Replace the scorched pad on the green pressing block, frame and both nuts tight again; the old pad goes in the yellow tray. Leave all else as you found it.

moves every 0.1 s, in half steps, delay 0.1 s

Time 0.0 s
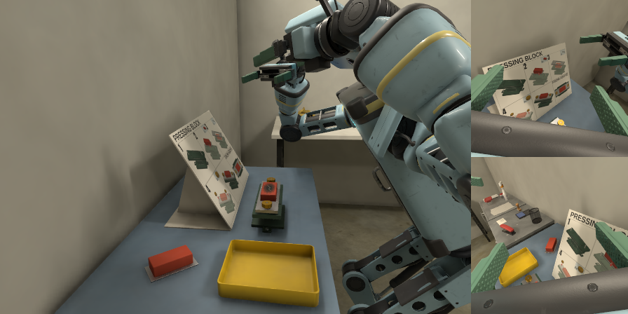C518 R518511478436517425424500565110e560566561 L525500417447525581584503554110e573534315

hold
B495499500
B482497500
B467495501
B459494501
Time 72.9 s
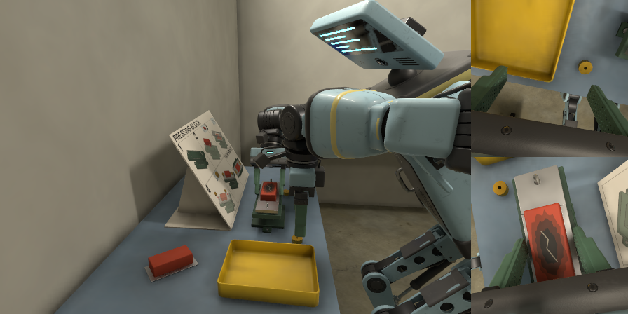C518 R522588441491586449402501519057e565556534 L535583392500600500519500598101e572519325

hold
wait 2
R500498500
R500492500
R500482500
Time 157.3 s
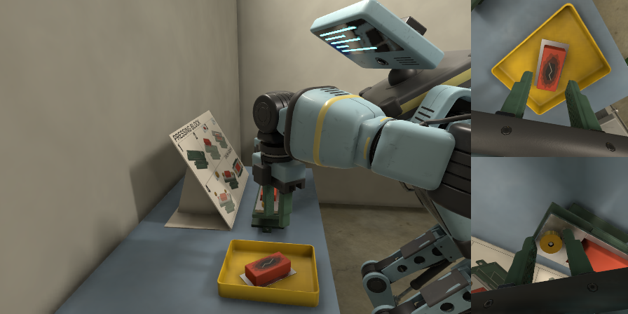C518 R526587464500600500553500415035e563540531 L521577384500600500547500412043e569530325

hold
R500500500500498500500
hold
R500500500500508500485
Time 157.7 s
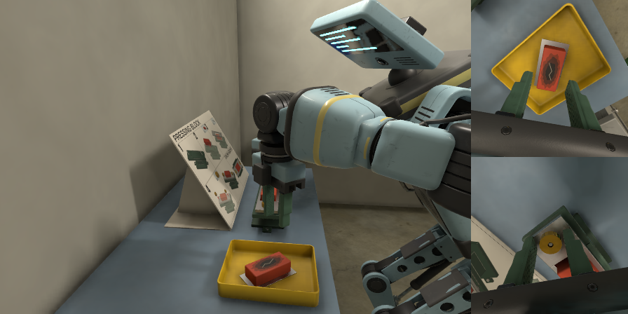C518 R526587464500600500581500441035e563540531 L521577384500600500547500412043e569530325

R500500500500546500500
R500500500500588500500
R498500503502606501500
R498500503502610501500
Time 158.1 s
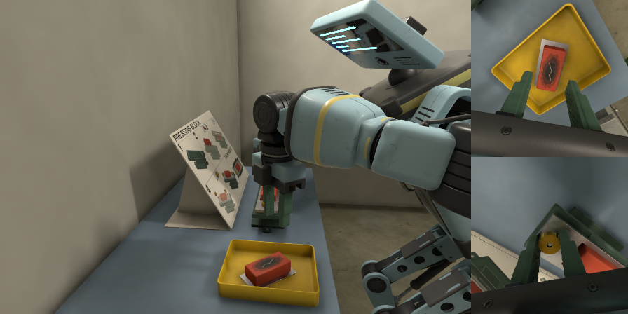C518 R527587463500600500556500417025e563541531 L521577384500600500547500412043e569530324

R498500503502610501494
R498500503502610501500
R498500503502610501500
R496500505502610501500
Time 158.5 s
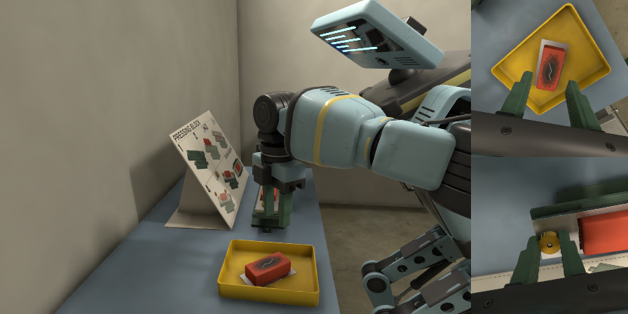C518 R527587463501600500476500403025e563541531 L521577384500600500547500412043e569530324

R498500506502610501500
R498500506502610501500
R498500506502610501500
R498500506502610501500
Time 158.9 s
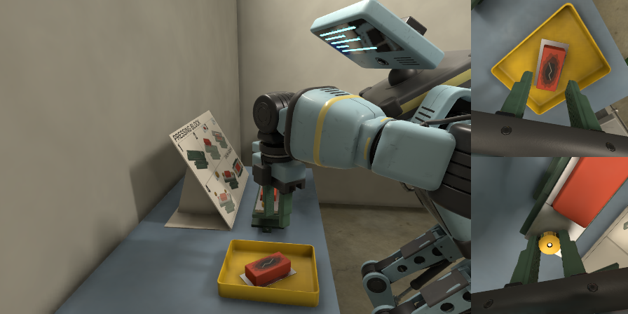C518 R526587463501600500418500443025e563542530 L521577384500600500547500412043e569530324

R499500507502610501500
R499500507502610501500
R499500507503610500500
R501500506503610500500
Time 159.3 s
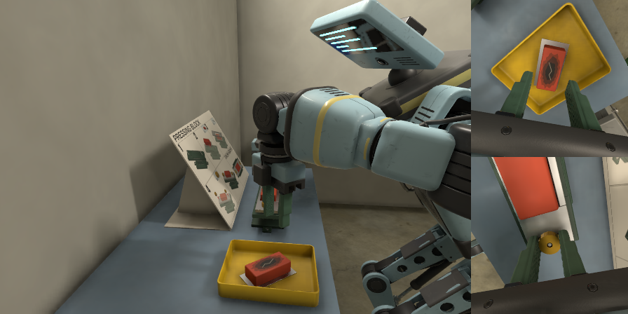C518 R526587463500600499406500533025e563542531 L521577384500600500547500412043e569530324

R501500506503610500500
R501500506503610500500
R502500507503610500500
R503500505503610500500
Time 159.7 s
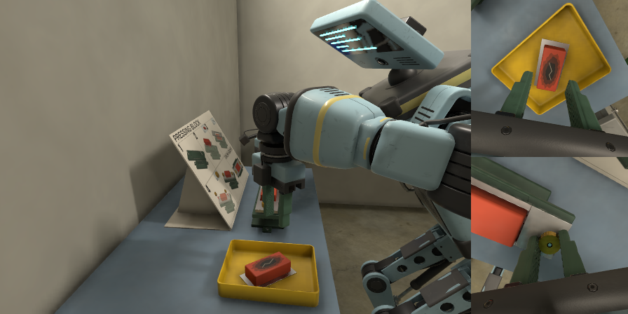C518 R526587463500600499461501592025e563543530 L521577384500600500547500412043e569530325

R502500504503610500500
R502500504503610500500e500496500
R502500504503610500500
R502500504501610498500
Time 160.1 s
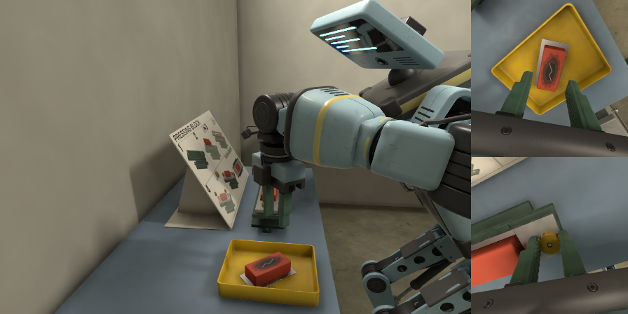C518 R526587463500600500543500590025e563543530 L521577384500600500547500412043e569530325

R503500502500608500500
R502500501502608501500
R502500501500610500500
R502500501500602500500
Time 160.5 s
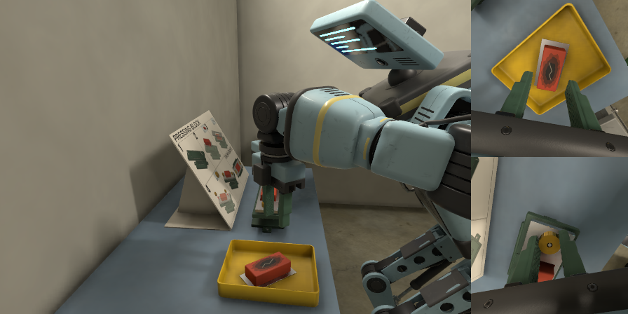C518 R526588464500600500596500529025e563544530 L521577384500600500547500412043e569530325

R499500502500562500500
R499500502500522500500
hold
hold
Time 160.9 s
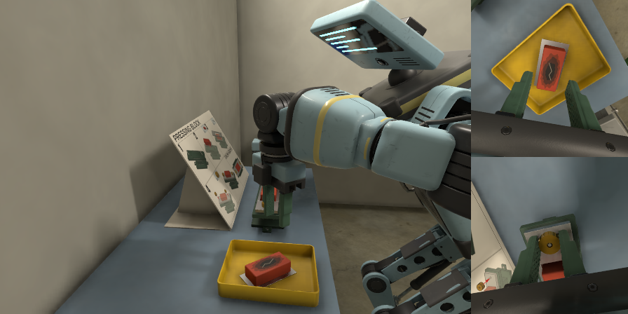C518 R526588464500600500598500481025e563545530 L521577384500600500547500412043e569530325

R499500502500454500510
R499500502501408498500
R500500500501392498500
R501500498500392500500
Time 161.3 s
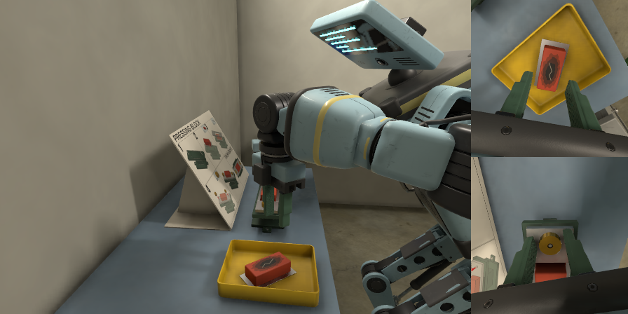C518 R526588464500600500599500514035e563544530 L521577384500600500547500412043e569530325

R501500498500394500500
R500500500500394500500
R500500500498394499500
R500500500501394498500
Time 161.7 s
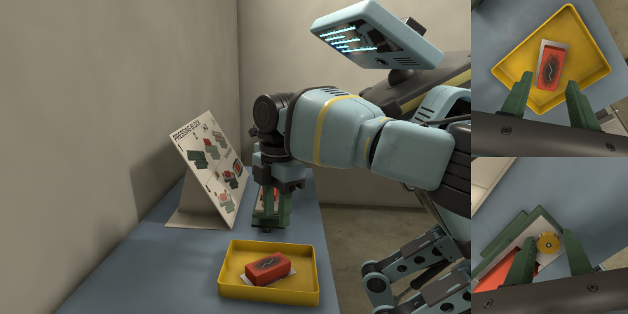C518 R526588464500600500557500582035e563543530 L521577384500600500547500412043e569530325

R500500500500394500500
R500500500500392500500
R499500502500392500500
R500500500500394500500
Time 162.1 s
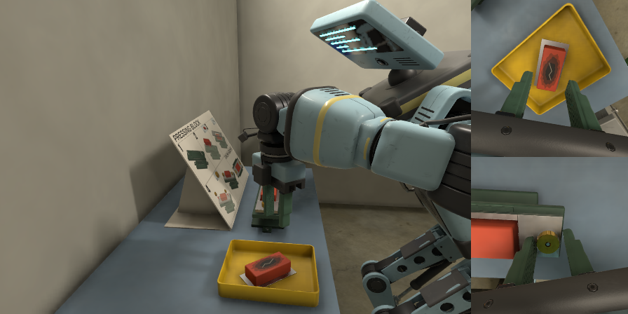C518 R526588464500600500479500598035e563542531 L521577384500600500547500412043e569530325

R500500500500394497500
R500500500500394497500
R500500500500394500500
R500500500500392500500
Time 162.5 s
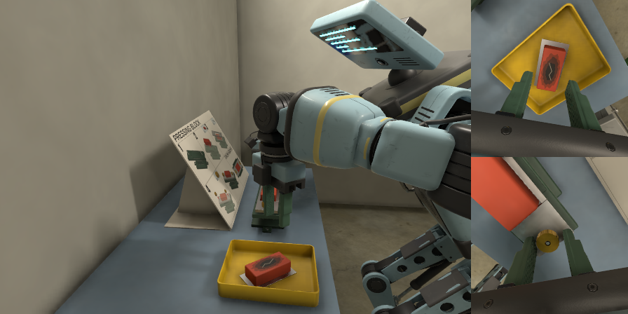C518 R526588464501600500420500560035e563542530 L521577384500600500547500412043e569530325

R500500500500394500500
R500500500500394500500
R500500500500394500500
R500500500500394497500
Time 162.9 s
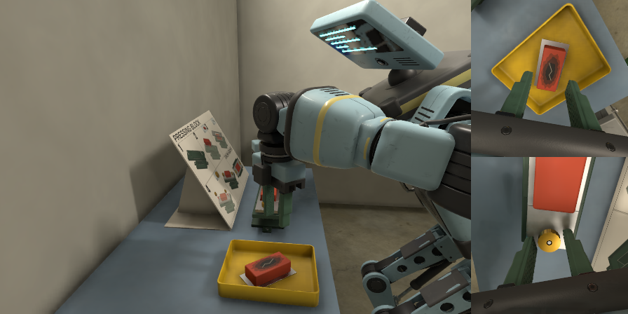C518 R526588464500600500401500483035e563541531 L521577384500600500547500412043e569530325

R500500500501392498500
R500500500500392500500
R500500500500394500500
R500500500501394498500
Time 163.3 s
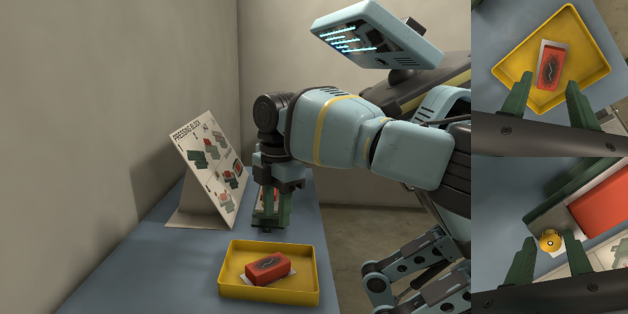C518 R526588464500600500454500411035e563541531 L521577384500600500547500412043e569530325

R500500500501394498500
R500500500498402499500
R500500500498438499500
hold
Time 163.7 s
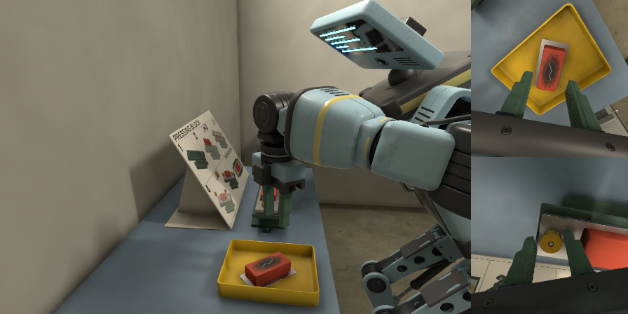C518 R526588464500600500531500405035e563541531 L521577384500600500547500412043e569530325

hold
hold
R500500500502544501485
R500500500502586501500
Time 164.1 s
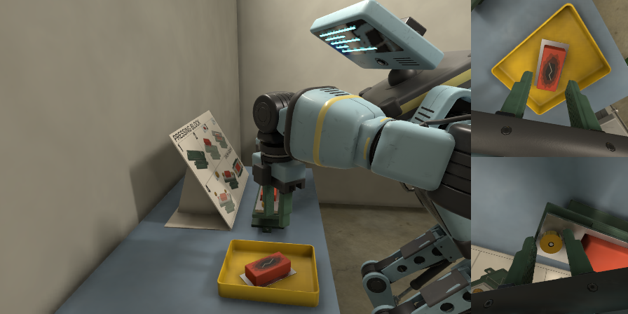C518 R526588464500600500540500408035e563541531 L521577384500600500547500412043e569530325

R500500500500600500500
R499500504500602500500
R499500504500604500500
R499500504502604501493
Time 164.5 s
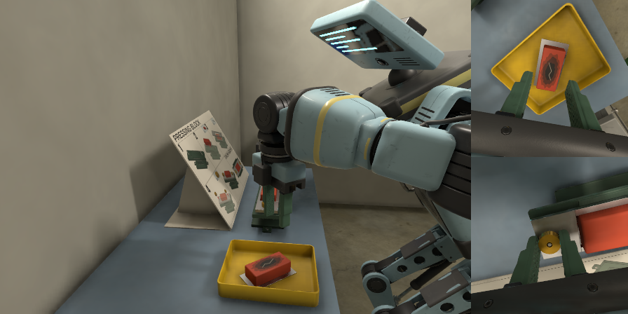C518 R526588463501600500471500404025e563541530 L521577384500600500547500412043e569530324

R499500504502602501504
R499500504502602501500
R499500504502602501500
R499500504502604501500
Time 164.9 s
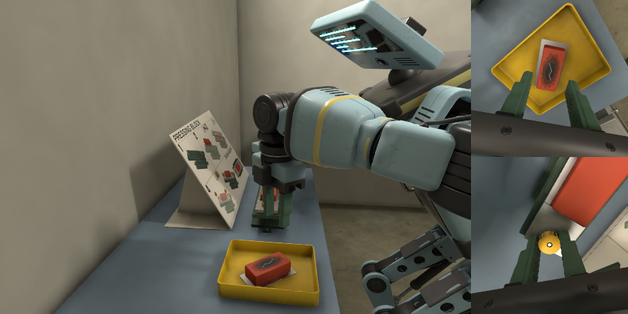C518 R526588463501600500412500453025e563542530 L521577384500600500547500412043e569530325

R499500504502604501500
R499500504502602501500
R501500506502602501500
R501500506502602501500
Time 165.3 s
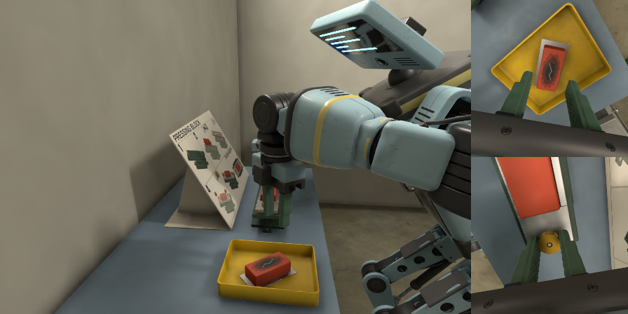C518 R526588463501600500402501520025e563542530 L521577384500600500547500412043e569530325

R501500506502604501500
R501500506502596501500
R501500506502558501500
R501500506503522500500
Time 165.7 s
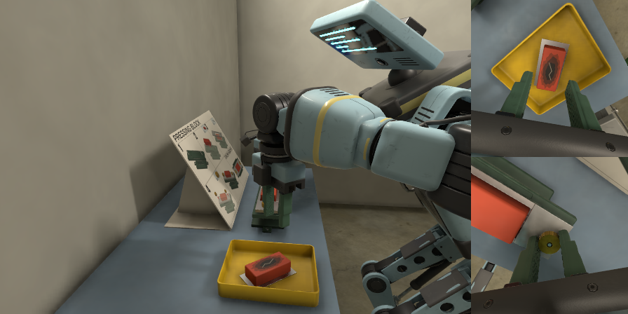C518 R526588463500600499451500587025e563543531 L521577384500600500547500412043e569530325

hold
hold
R501500506503530500490
R501500506502560501500
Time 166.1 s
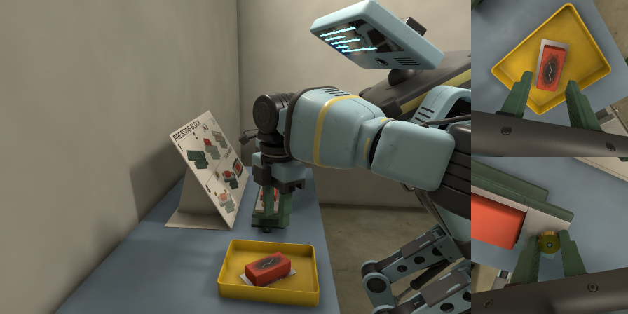C518 R526588463500600500459500591025e563543530 L521577384500600500547500412043e569530325

R502500504500572500500
R502500504501572498500
R502500504501572498500
R502500504501572498500
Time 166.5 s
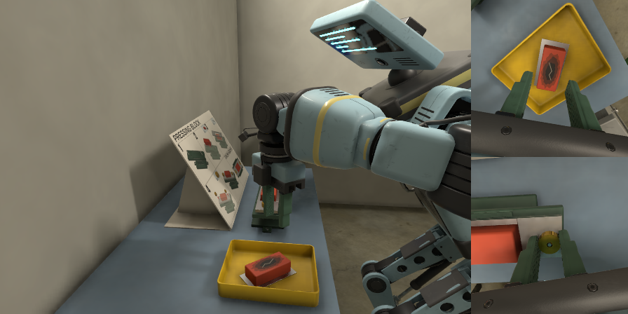C518 R526588463500600500501500600025e563543530 L521577384500600500547500412043e569530325

R502500504500574500500
R500500503500574500500
R500500503500572500500e500496500
R500500503500572500500
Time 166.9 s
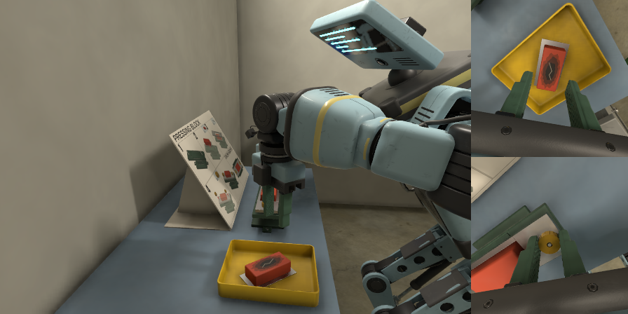C518 R526588463500600500559500581025e563544530 L521577384500600500547500412043e569530325

R500500503500574500500
R500500503500570500500
R500500503500552500500
R500500500500480500500
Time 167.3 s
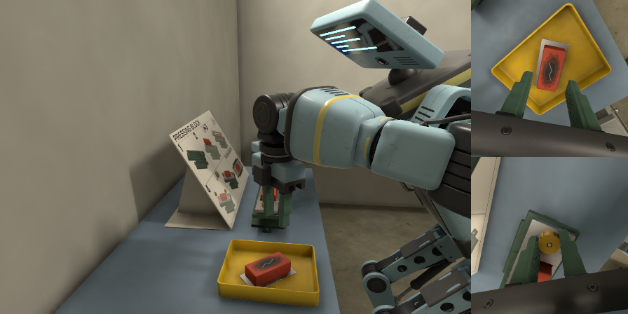C518 R526588463500600500592500540025e563544530 L521577384500600500547500412043e569530325

hold
hold
hold
hold
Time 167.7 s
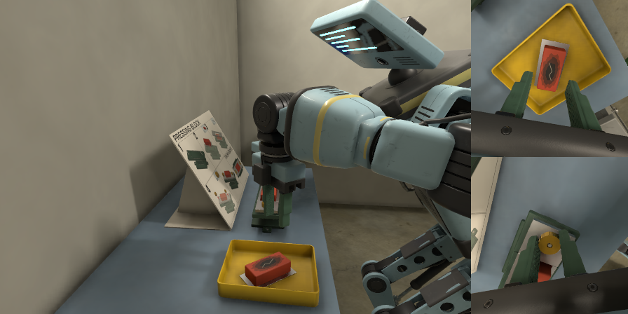C518 R526588464500600500588500547025e563544530 L521577384500600500547500412043e569530325

R501500498500530500500
R501500498500556500500
R500500500500542500500
R499500502500516500500
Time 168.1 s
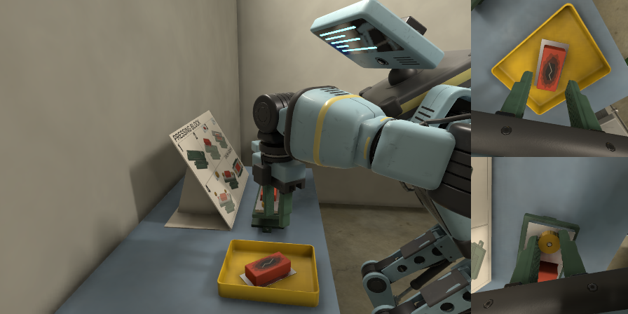C518 R526588463500600500597500525025e563544530 L521577384500600500547500412043e569530325

hold
hold
R500500500500502500518
hold
hold
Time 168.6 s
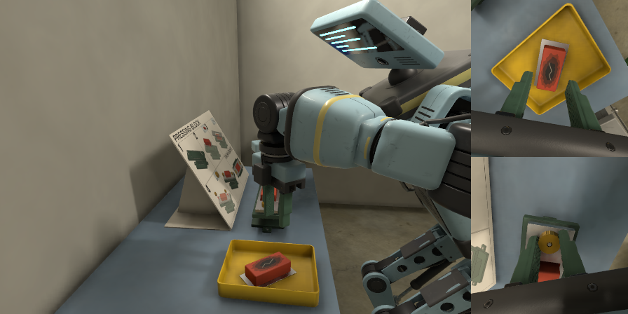C518 R526588463500600500598500522025e563544530 L521577384500600500547500412043e569530324

hold
R500494500 L499500507500492500500
R500486500 L500500523500478500500
R500472500 L500502543500462500500
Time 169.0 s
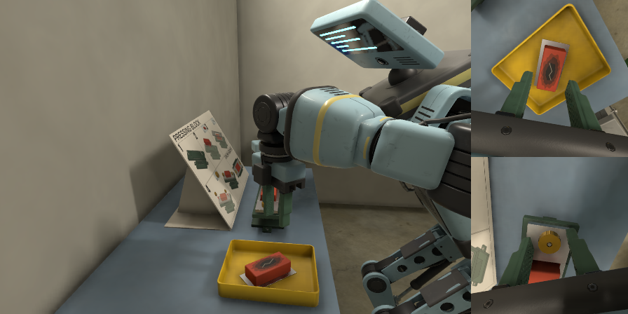C518 R526587463500600500598500521042e563544530 L521577384500600500549500413043e569529325

R500460500 L499502560500446500500
R501456511499500504500e503454515 L499500570500434500500
R506456528498500516500e511450544 L498500574502428501500e457486542
R513464551497500523500 L500502578502426501500
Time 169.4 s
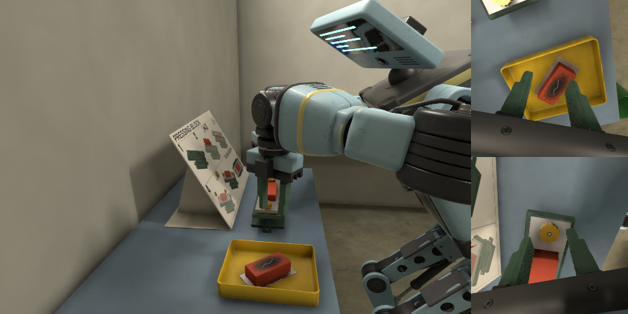C518 R526580464498600500598502521042e563538531 L520577396500600500579500438043e561525332

R521476577496500528500 L500502578501426498500
R525482591497500530500 L499502576500428500500
R527486592497500530500 L499506573502428501500e463486554
R527486589496500528500 L498514557502432501500e470494545
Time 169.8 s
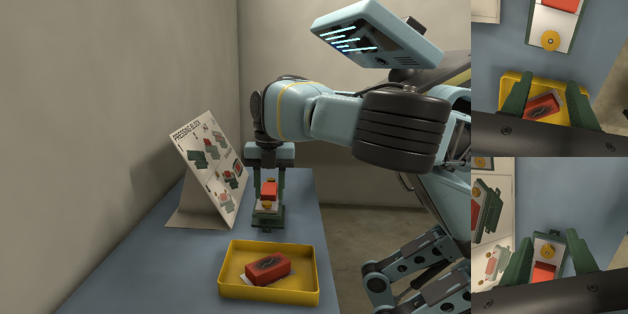C518 R530574477480598498596520521042e570534552 L520577411500600500599500483043e552521343

R527486589496500528500e567516596 L500528533502440501500e482502526
R522488578499500524500e564520580 L499534514500454500500e490506513
R517492559498500519500 L499530504501468498500e495510503
R510492536499500512500 L498528499502480501500
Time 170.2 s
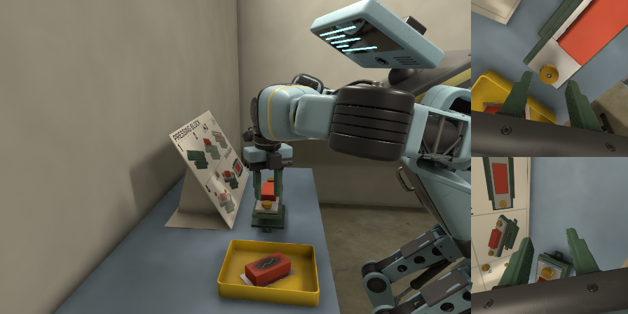C518 R536570499457590495588543520042e584537573 L520583422500600500594500534043e547521350

R505498514 L500530497502490501500
L501524498
hold
R500500500 L500502500
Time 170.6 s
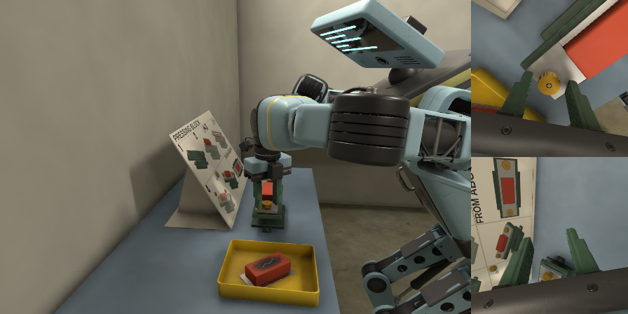C518 R538569503452588494586548520042e589538577 L520589422500600500590500543043e546523350

hold
hold
L500500500500500500470
hold
hold
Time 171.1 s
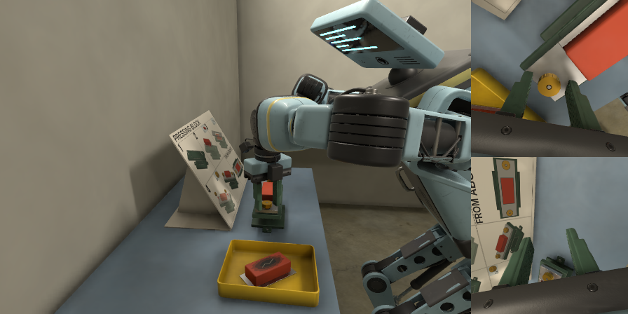C518 R538569504453588495586548520042e589537577 L520589422500600500590500543042e546523350

hold
hold
hold
L502500501500518500500
L502500501498550499500
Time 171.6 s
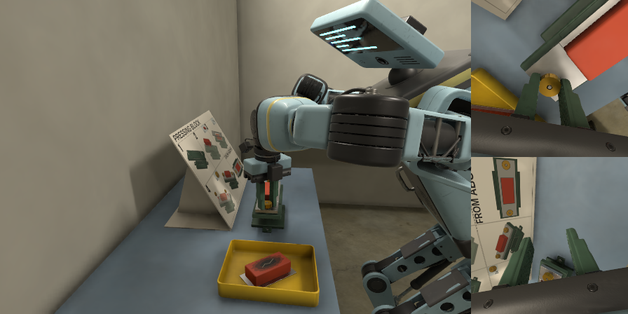C518 R538569503453588495586548520042e589537577 L520589422500600500590500543024e546523350

L502500501498572499500e498508499
L502500501500580500500
L502500501500570500500
L502500501500548500500
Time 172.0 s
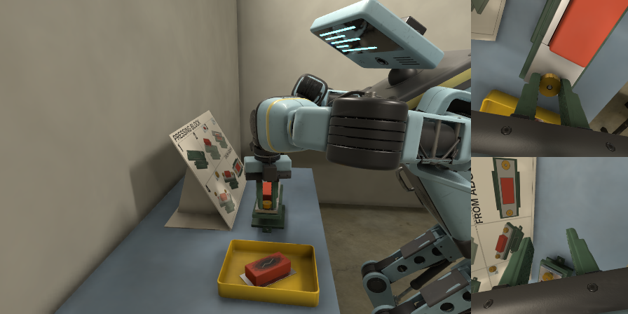C518 R538570503453588495586548520042e589538577 L520589422500600500600500506024e546524350

L502500501500532500500
L502500501500528500500e498510499
L502500501500530500500
L500500500500494500500
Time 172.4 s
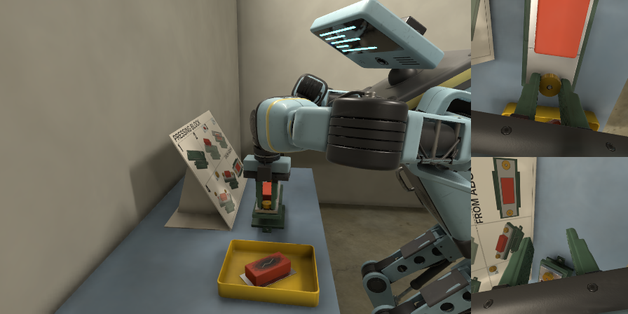C518 R538569503453588495586548520042e589538577 L520589422500600500596500473024e546525350

hold
hold
hold
hold
L500500500500528500500
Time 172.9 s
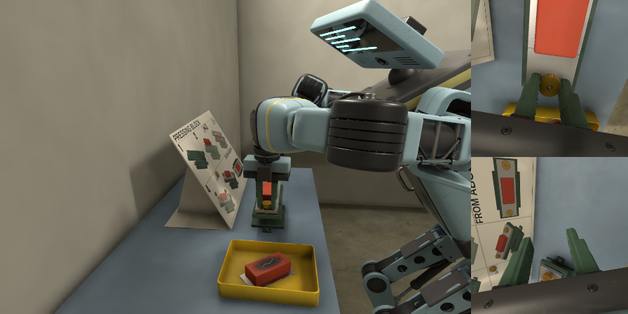C518 R538569503453588495586548520042e589538577 L520589422500600500596500472024e546524350

L500500500500554500500
L500500500500542500500
L500500500500518500500
hold
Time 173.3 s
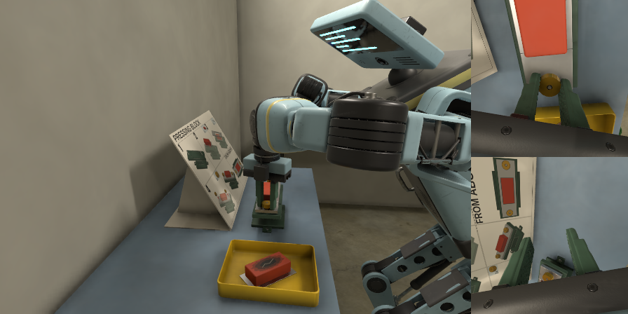C518 R538569504453588494586548520042e589538577 L520589422500600500587500451024e546524350

hold
L500500500500502500518
hold
hold
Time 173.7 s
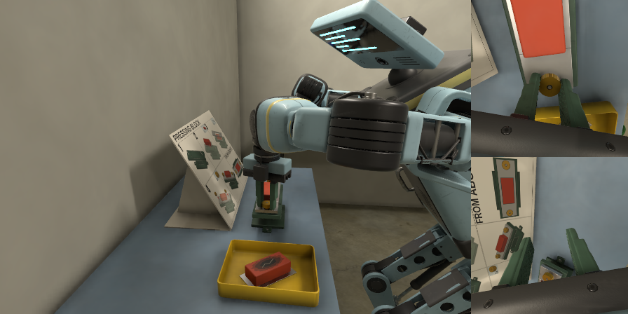C518 R538569503453588494586548520042e589538577 L520589422500600500585500448027e546524350

hold
L500498500
L500490500
L500480500
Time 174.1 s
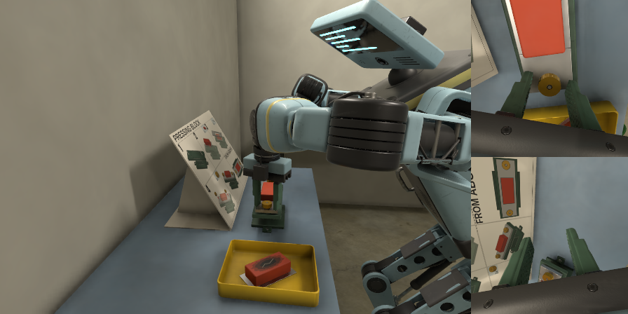C518 R538569503453588495586548520042e589538577 L520589422500600500585500447042e546524350

L500466500
L501456498499500502500
L500456490500500510500
L499464479499500517500
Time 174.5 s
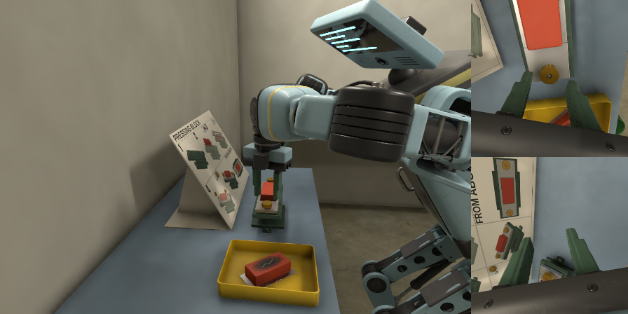C518 R538569503453588494586548520042e589538577 L520582422500600500585500447042e547521350

L498472458499500524500e532500456
L495480438499500530500e546510437
L497484426498500532500e556514432
L498484425498500532500e561522431
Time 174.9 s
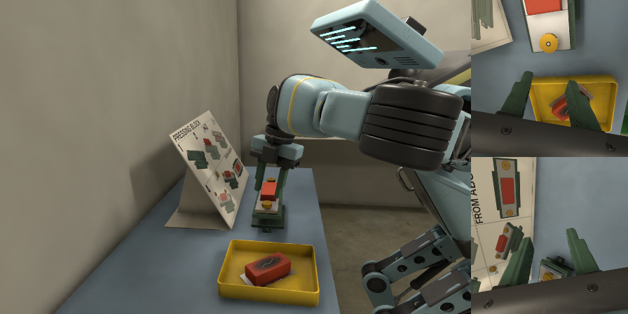C518 R538569504453588494586548520042e589538577 L519575413482598500584516447042e554520340

L499484426499500530500e566528435
L500486429499498527500e567532440
L500488442497498523500
L498492458498500516500
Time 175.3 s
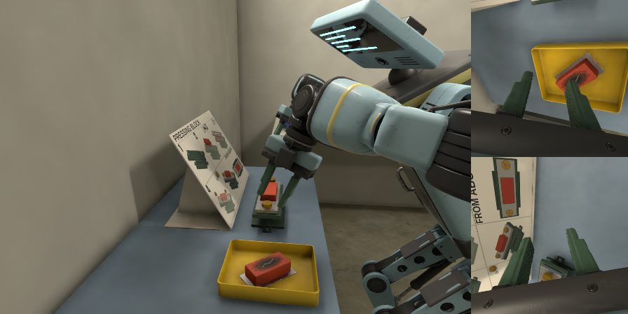C518 R538569503453588494586548520042e589538577 L519572395457590499577536448042e569526325

L499496479498500509500
L501498493
hold
hold
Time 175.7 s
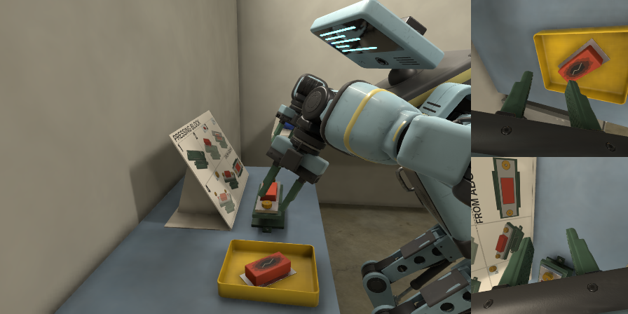C518 R538569503453588494586548520042e589538577 L519571391452588498575540447042e575529321

hold
hold
hold
hold
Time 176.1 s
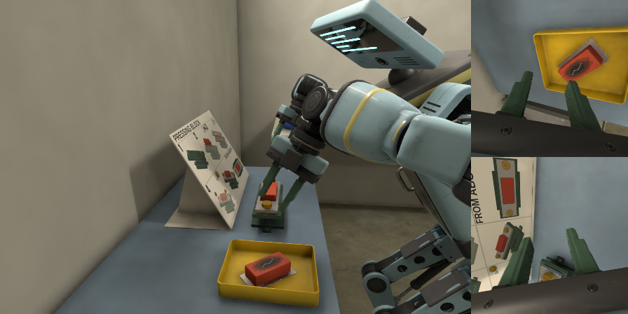C518 R538569503453588495586548520042e589538577 L519571391452588498575540447042e575529321

hold
hold
hold
hold
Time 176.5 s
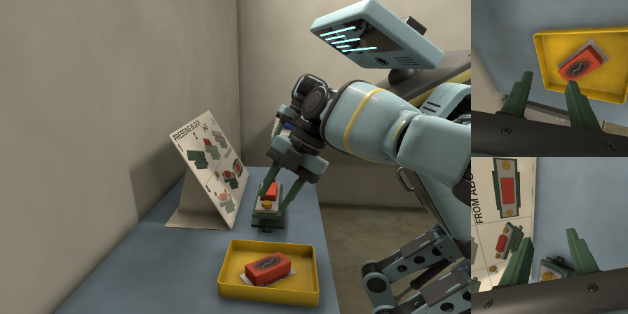C518 R538569503453588495586548520042e589538577 L519571391452588498575540447042e575529321

done
